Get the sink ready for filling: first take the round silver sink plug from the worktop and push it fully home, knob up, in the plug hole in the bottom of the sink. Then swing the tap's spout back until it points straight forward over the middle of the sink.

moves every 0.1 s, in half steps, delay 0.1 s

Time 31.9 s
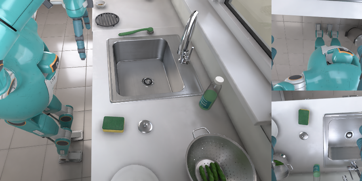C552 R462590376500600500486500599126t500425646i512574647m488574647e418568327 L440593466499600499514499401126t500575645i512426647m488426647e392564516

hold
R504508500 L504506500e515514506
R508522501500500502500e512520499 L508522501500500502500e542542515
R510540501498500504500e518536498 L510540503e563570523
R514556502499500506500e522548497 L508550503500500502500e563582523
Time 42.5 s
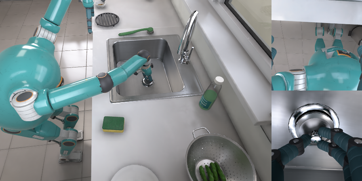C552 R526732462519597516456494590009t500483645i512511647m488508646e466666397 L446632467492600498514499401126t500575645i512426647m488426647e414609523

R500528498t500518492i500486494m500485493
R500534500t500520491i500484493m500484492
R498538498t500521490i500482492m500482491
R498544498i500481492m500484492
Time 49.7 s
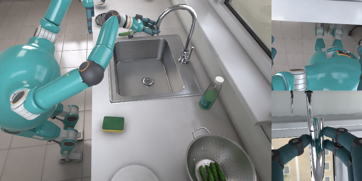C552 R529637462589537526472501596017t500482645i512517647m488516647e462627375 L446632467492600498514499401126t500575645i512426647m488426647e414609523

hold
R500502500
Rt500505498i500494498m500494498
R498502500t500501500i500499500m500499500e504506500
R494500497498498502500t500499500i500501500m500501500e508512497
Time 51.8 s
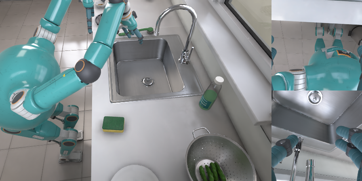C552 R502641447529593522435502576059t500462645i512538647m488538647e459623374 L446632467492600498514499401126t500575645i512426647m488426647e414609523

hold
hold
hold
hold
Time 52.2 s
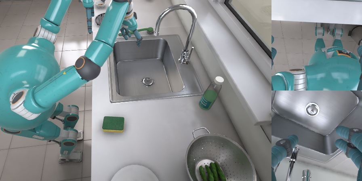C552 R500642445519597518432500573059t500462645i512538647m488538647e459623378 L446632467492600498514499401126t500575645i512426647m488426647e414609523

hold
hold
hold
hold
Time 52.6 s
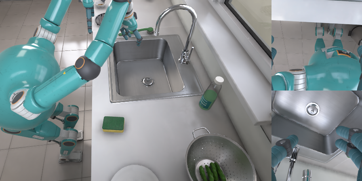C552 R500642445519596518432500573059t500462645i512538647m488538647e459623378 L446632467492600498514499401126t500575645i512426647m488426647e414609523

hold
hold
hold
hold
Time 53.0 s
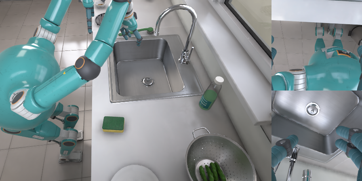C552 R500642445519596518432500573059t500462645i512538647m488538647e459623378 L446632467492600498514499401126t500575645i512426647m488426647e414609523

done
